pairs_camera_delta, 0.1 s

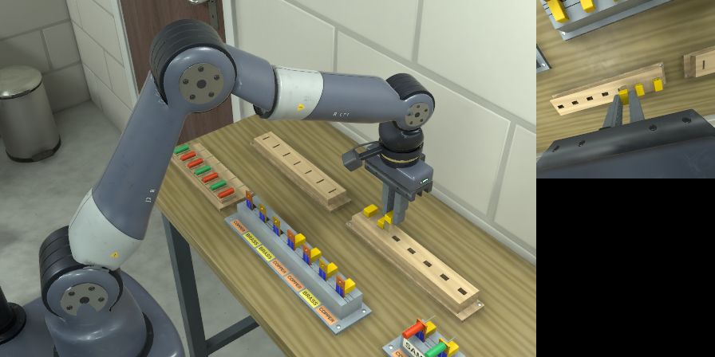R 217 59 1094, 5 78 63, -56 -50 66, 14. Base. Camera 827, -4 -78 -62

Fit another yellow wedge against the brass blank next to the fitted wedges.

position x=-39 y=-6 z=+0 grip=-14 | base forward=+0 left=+0 turn_left=+0.0
